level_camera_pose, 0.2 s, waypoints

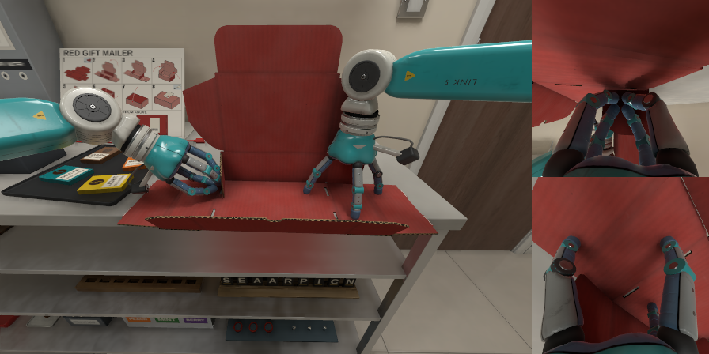R 159 244 349, 0 100 0, -100 0 1, 126, tips 0 -73 123, 73 0 123, 0 73 123, -72 0 123. L -105 226 351, 74 65 18, -61 53 59, 10, tips 0 12 123, 12 0 123, 0 -11 122, -12 0 123. Base. Head 0 32. Camera 1056, 0 52 85, 100 0 0
R540561337500600500400500501126t500500500i500500500m500500500r500500500 L474556338574565518439553559010t500500500i500500500m500500500r500500500 B500500500 E500500

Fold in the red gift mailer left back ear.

R540564337500600500400500500117t500509503i492500503m500492502 L482556339569565532429554546013m500497501
